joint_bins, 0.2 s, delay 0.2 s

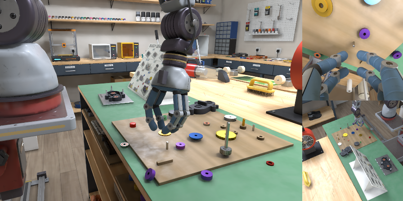R joints 12 32 136 -23 26 69, 526 -110 78, -23 -12 -97, 50 -87 -1, 16, tips 19 -16 147, 18 16 147, -18 16 147, -18 -16 147. Torso joints 520. Base. Camera 288 -566 289, 39 88 -27, 91 -41 0

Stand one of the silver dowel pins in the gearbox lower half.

128 128 128 128 128 128 32 128 128 128 128 128 128 128 128 128 128 128 128 128 128 128 128
